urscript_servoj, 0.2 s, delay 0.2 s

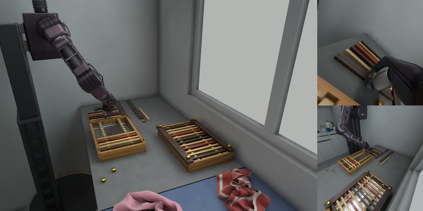R joints 22 48 -78 92 89 -22 -67, 291 -104 17, 1 10 -99, 15 98 11, 0, tips 12 30 104, 13 48 105, 5 37 55, -8 33 50, -17 32 46. Torso joints 849. Base. Camera -52 -1330 614, 47 80 -38, 86 -51 -1
servoj([0.3842, 0.8450, -1.3657, 1.6100, 1.5481, -0.3850, -1.1625])
rq_move(254)
set_thumb([0.012, 0.030, 0.104])
set_index([0.013, 0.048, 0.105])
set_middle([0.005, 0.037, 0.055])
set_ring([-0.008, 0.033, 0.050])
set_little([-0.017, 0.032, 0.046])
set_torso([0.849])
set_base([0.000, 0.000, 0.0000])

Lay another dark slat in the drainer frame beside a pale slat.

servoj([0.4611, 0.9932, -1.3401, 1.9380, 1.1196, -0.5683, -0.6236])
rq_move(255)
set_thumb([0.013, 0.041, 0.100])
set_index([0.015, 0.038, 0.101])
set_middle([0.005, 0.037, 0.054])
set_ring([-0.008, 0.034, 0.049])
set_base([0.000, 0.000, 0.0001])
